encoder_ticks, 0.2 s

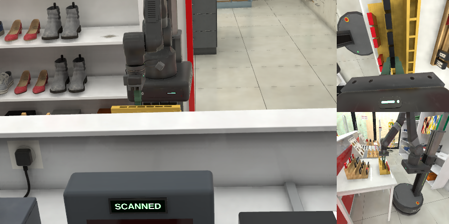R joints -5 35 110 0 36 -86, 439 -33 92, 0 0 -100, 100 2 0, 11. Torso joints 475. Base. Camera 2020 252 751, -91 -10 -40, -9 99 -5
1993,2442,3295,2049,2453,1068,11,475,0,0,2048

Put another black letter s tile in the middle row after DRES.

1993,2446,3296,2048,2448,1069,7,475,0,0,2048
